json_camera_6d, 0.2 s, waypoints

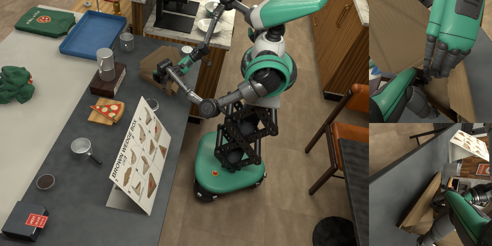R -55 -302 1752, -70 13 70, -35 80 -49, 96, tips 16 -11 122, 21 96 126, 4 106 125, -12 107 122, -28 103 103. L -125 -220 1714, -6 75 66, 26 65 -71, 70, tips 11 -3 124, 21 -91 125, 4 -87 125, -12 -84 122, -28 -85 109. Base. Camera 2096, 10 -63 -77
{"right": {"position": [-0.055, -0.302, 1.752], "rotation": [0.624, 0.588, 0.515, -0.349, 0.799, -0.490], "gripper": 0.096, "thumb": [0.016, -0.011, 0.122], "index": [0.021, 0.096, 0.126], "middle": [0.004, 0.106, 0.125], "ring": [-0.012, 0.107, 0.122], "little": [-0.028, 0.103, 0.103]}, "left": {"position": [-0.125, -0.220, 1.714], "rotation": [0.965, -0.127, 0.229, 0.256, 0.652, -0.714], "gripper": 0.070, "thumb": [0.011, -0.003, 0.124], "index": [0.021, -0.091, 0.125], "middle": [0.004, -0.087, 0.125], "ring": [-0.012, -0.084, 0.122], "little": [-0.028, -0.085, 0.109]}, "base": [0.000, 0.000, 0.000]}

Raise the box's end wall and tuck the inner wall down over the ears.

{"right": {"position": [-0.059, -0.302, 1.752], "rotation": [0.630, 0.577, 0.520, -0.339, 0.807, -0.484], "gripper": 0.083, "thumb": [0.008, -0.007, 0.122], "index": [0.022, 0.094, 0.127], "middle": [0.004, 0.107, 0.125], "ring": [-0.012, 0.107, 0.122], "little": [-0.028, 0.105, 0.103]}, "left": {"position": [-0.124, -0.207, 1.723], "rotation": [0.966, -0.128, 0.224, 0.255, 0.616, -0.746], "gripper": 0.069, "thumb": [0.015, -0.005, 0.125], "index": [0.021, -0.088, 0.125], "middle": [0.004, -0.089, 0.125], "ring": [-0.012, -0.083, 0.122], "little": [-0.028, -0.085, 0.109]}, "base": [0.000, 0.000, 0.000]}
